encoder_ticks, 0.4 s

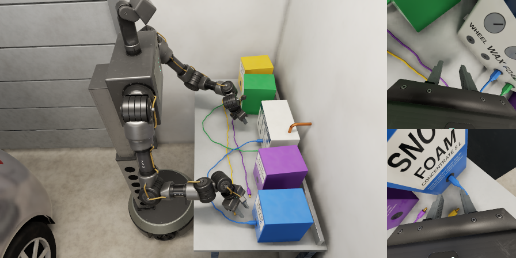R joints -3 21 14 108 -33 -74 65, 479 -471 101, 49 -29 -82, -59 -80 -7, 40. L joints 34 6 -40 80 -58 -86 125, 577 101 91, 43 14 -89, 48 -87 9, 40. Torso joints 938. Base. Camera 276 -959 1234, 0 66 -75, 100 -5 -4
2010,2292,2209,3272,1670,1211,2785,40,2432,2119,1592,2962,1387,1072,3470,40,938,0,0,2048

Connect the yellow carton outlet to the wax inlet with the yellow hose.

2049,2396,1911,3287,2006,1042,3007,40,2285,2143,1802,3094,1427,941,3507,40,938,0,0,2048
